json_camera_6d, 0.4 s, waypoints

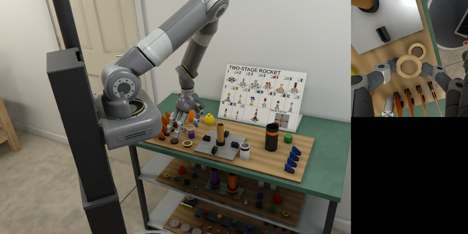R 68 43 1513, 7 87 49, -80 34 -49, 46, tips 0 -37 176, 30 103 173, 0 32 178, -30 102 173. Base. Camera 912, -9 -86 -50
{"arm": {"position": [0.068, 0.043, 1.513], "rotation": [0.590, 0.361, -0.722, -0.804, 0.340, -0.487], "gripper": 0.046, "thumb": [0.000, -0.037, 0.176], "index": [0.030, 0.103, 0.173], "middle": [0.000, 0.032, 0.178], "ring": [-0.030, 0.102, 0.173]}, "base": [0.000, 0.000, 0.000]}

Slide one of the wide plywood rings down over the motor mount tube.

{"arm": {"position": [0.153, 0.003, 1.467], "rotation": [0.307, 0.455, -0.836, -0.950, 0.205, -0.237], "gripper": 0.032, "thumb": [0.000, -0.029, 0.175], "index": [0.030, 0.099, 0.175], "middle": [0.000, 0.021, 0.175], "ring": [-0.030, 0.095, 0.176]}, "base": [0.000, 0.000, 0.001]}
